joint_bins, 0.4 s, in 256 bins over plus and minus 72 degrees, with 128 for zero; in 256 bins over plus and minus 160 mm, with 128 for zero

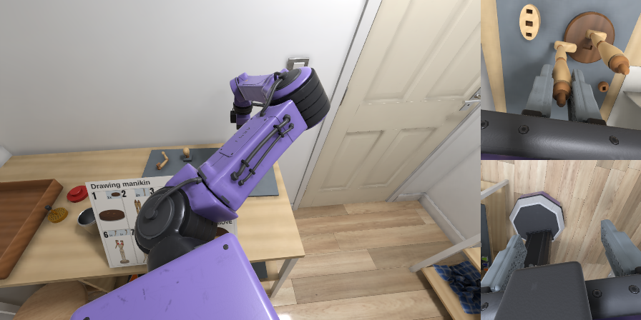R joints 170 -18 -20 112 45 -78 -5, 435 -300 371, 0 0 -100, 0 -100 0, 94. L joints 116 8 -65 89 83 -77 90, 390 617 197, 0 0 -100, -46 -89 0, 22. Torso joints 825. Base. Head 62 47. Camera 88 71 722, 32 61 -73, 88 -47 0

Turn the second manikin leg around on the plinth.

128 128 128 128 128 128 128 255 130 123 129 138 129 132 123 0 128 128 128 128 128 128
